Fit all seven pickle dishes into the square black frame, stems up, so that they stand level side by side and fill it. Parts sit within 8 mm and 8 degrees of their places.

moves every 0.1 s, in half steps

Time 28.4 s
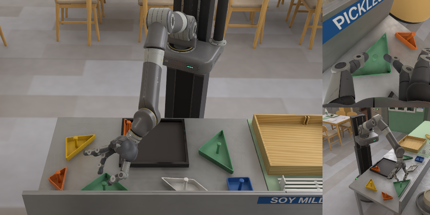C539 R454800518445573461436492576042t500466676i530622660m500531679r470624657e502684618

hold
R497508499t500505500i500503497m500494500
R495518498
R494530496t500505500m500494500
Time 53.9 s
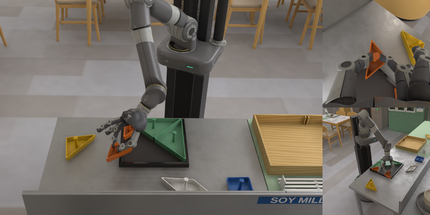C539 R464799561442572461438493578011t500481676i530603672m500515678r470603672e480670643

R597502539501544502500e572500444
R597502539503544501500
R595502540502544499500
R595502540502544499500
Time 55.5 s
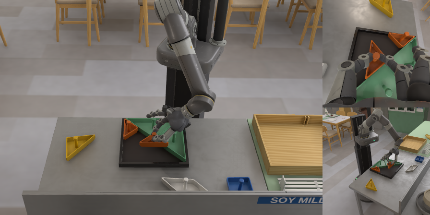C539 R501801578430571498491494599011t500481676i530603672m500515678r470603672e511672623

R502524504
R503526501
R500526500
R498522501
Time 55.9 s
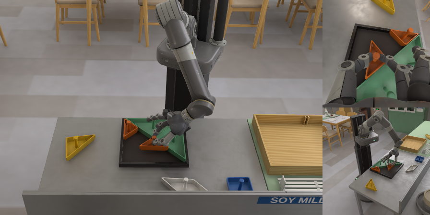C539 R501806579429570498491494599011t500481676i530603672m500515678r470603672e512676620

R500518500
R500512500
R500506500
hold
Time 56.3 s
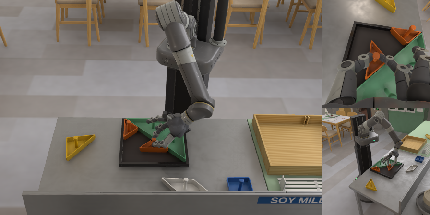C539 R501809579429570498491494599011t500481676i530603672m500515678r470603672e512678619

hold
R500500500498500501500t500503499m500496499
R500500500499500503500t500501500m500499500
Rt500499500m500501500
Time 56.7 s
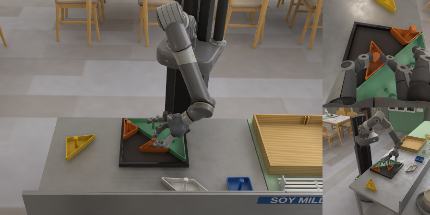C539 R501809579428570497491494599011t500481676i530603672m500515678r470603672e513679619

Rt500497500m500502500
Rt500496500m500503500
Rt500495500i500501499m500505500r500501499
Rt500494500i500511493m500508500r500511493
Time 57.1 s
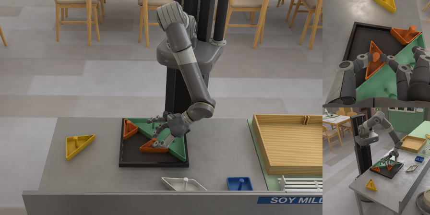C539 R501809579428569497491494599018t500477676i530603672m500518678r470603672e513679618

Ri500513492r500516490
R500494500t500495500i500512492m500506500r500516490
R500482500499500498500t500493500i500510493m500508500r500511492e489486511
R500466500501498497500i500508494r500506495e487476521
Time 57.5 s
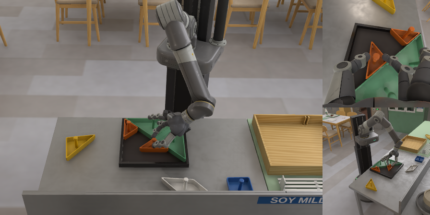C539 R501807578429570497491495599035t500470676i530619662m500528678r470622660e512677619

R500454500t500495500i500507495e494466526
R506454493500492500500r500502498e499466524
R515466479500482500500i500502498
R521482467500472500500r500501499
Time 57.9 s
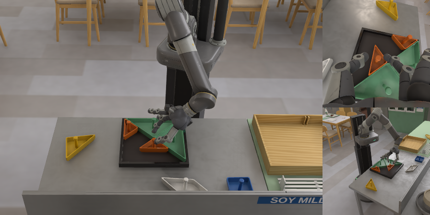C539 R504798575430570490481494598041t500466676i530623658m500531678r470624657e511671624

R526494459500462500500
R532496452502456499500i500504496
R533498449501454497500i500503497e479502507
R533500449499452498500e473504507
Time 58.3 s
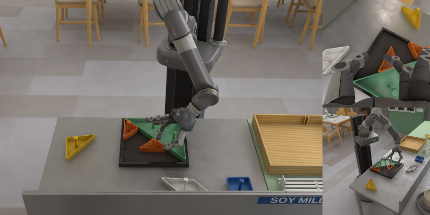C539 R511798564437571469449493586042t500466676i530621660m500531678r470624657e509670626

R531500450499452498500e472504505
R531500450500452500500i500503497
R530500448500452500500
R530500448501452497500i500503497
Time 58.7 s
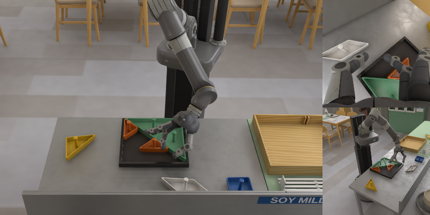C539 R518798552452571449422492562042t500466676i530619662m500531678r470624657e504671626

R530500448501452497500i500503497e456510510
R530500448499452498500i500503497e456514508
R529502446499454498500i500503497e458516509
R529504446501454497500i500503497e457518507
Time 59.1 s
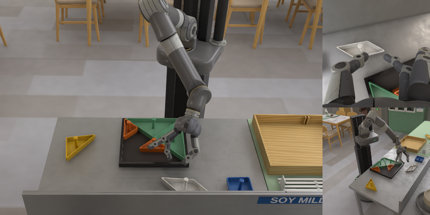C539 R524798541470572437407492535042t500466676i530617664m500531678r470624657e496674628

R529504446502452499500e459520506
R526504448500454500500i500505496
R524508455499458498500i500506495
R519506464499466498500
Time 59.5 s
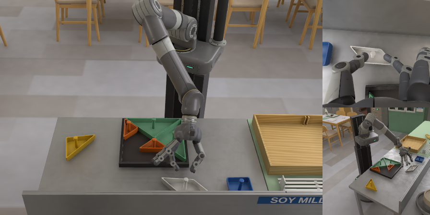C539 R531799530492573432400492502042t500466676i530618663m500531678r470624657e489678628

R510506478501480497500i500505496
R504504490501490497500i500505496
Ri500505496
R500500500i500503497
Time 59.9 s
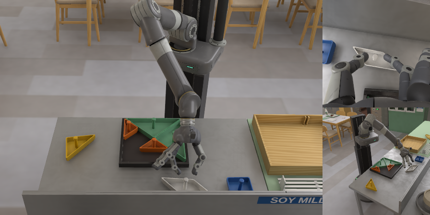C539 R533800527500573432401493492042t500466676i530623659m500531678r470624657e488680628

hold
hold
R499510498t500505500m500495500
R500520494
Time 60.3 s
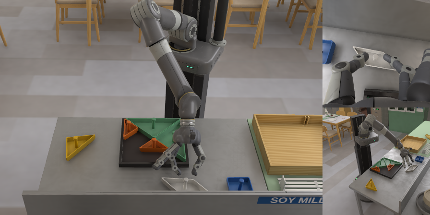C539 R533801527500573432401493492038t500468676i530624657m500529678r470624657e487681628

R501532491t500505500m500495500
R501536491t500505500m500495500
R500536494498502501500t500505500m500495500
R498532496t500505500m500495500
